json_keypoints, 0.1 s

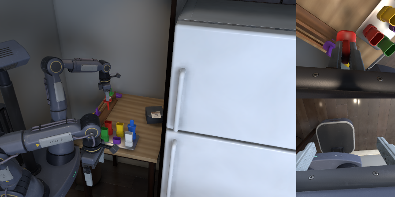R 418 -155 331, 0 0 -100, 0 -100 0, 110. L 214 513 221, 5 -2 -100, 51 -86 4, 11. Base. Camera 743 -785 1114, -17 82 -54, 98 22 3
{"right": {"points": [417.9, -155.0, 451.5, 417.6, -90.3, 331.3, 417.7, -220.3, 331.6]}, "left": {"points": [207.5, 514.7, 340.4, 222.1, 499.1, 221.3, 206.0, 526.1, 219.9]}, "base": [0.0, 0.0, 0.000]}

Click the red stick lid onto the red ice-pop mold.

{"right": {"points": [417.7, -155.3, 451.5, 417.5, -90.4, 331.4, 417.6, -220.4, 331.6]}, "left": {"points": [226.3, 472.6, 340.8, 235.8, 457.3, 221.4, 228.1, 482.6, 220.5]}}
